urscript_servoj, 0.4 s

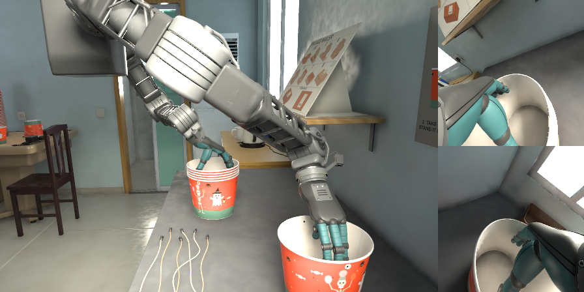R joints 42 57 -75 83 39 -87 137, 458 -488 110, 1 0 -100, -19 -98 -1, 96, tips 15 -12 123, 21 105 125, 4 107 125, -13 107 121. L joints 29 18 -84 107 -6 -99 99, 344 -16 144, 0 0 -100, -95 -30 0, 96, tips 10 25 117, 23 -115 120, 4 -124 120, -15 -123 115. Torso joints 555. Base. Camera 101 -958 453, 26 94 -21, 96 -27 -2
servoj([0.7362, 0.9893, -1.3132, 1.4414, 0.6791, -1.5181, 2.3985]) # right
rq_move(0) # right
set_thumb([0.015, -0.012, 0.123]) # right
set_index([0.021, 0.105, 0.125]) # right
set_middle([0.004, 0.107, 0.125]) # right
set_ring([-0.013, 0.107, 0.121]) # right
servoj([0.5001, 0.3086, -1.4711, 1.8752, -0.1072, -1.7346, 1.7202]) # left
rq_move(0) # left
set_thumb([0.010, 0.025, 0.117]) # left
set_index([0.023, -0.115, 0.120]) # left
set_middle([0.004, -0.124, 0.120]) # left
set_ring([-0.015, -0.123, 0.115]) # left
set_torso([0.555])
set_base([0.000, 0.000, 0.0000])

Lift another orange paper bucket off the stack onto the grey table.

set_thumb([0.015, -0.013, 0.123]) # right
set_index([0.021, 0.106, 0.124]) # right
set_ring([-0.013, 0.107, 0.122]) # right
servoj([0.7092, 0.3081, -1.6688, 1.8749, 0.0720, -1.7394, 1.9086]) # left
set_thumb([0.010, 0.031, 0.113]) # left
set_index([0.023, -0.115, 0.121]) # left
set_middle([0.003, -0.130, 0.117]) # left
set_ring([-0.016, -0.128, 0.112]) # left
set_base([0.000, 0.000, -0.0001])
